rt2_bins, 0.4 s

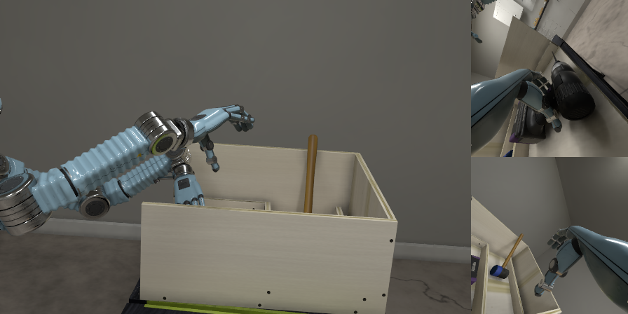R 790 8 385, 50 32 -81, 39 75 54, 108, tips 16 23 126, 25 156 127, 6 155 128, -11 156 123, -28 155 104. L 693 262 57, 35 4 -94, -12 99 0, 91, tips 16 -35 127, 27 -144 128, 6 -142 127, -11 -142 122, -28 -145 106. Camera 845 -1380 766, -2 96 -28, 100 4 6

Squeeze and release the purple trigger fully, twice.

0 128 127 127 128 128 128 0 128 128 128 128 128 128 128 128 128 128 128 128 128 128 128 128 127 128 128 128 128 47 128 124 128 128 132 129 128 128 128 128 128 128 128 128 128
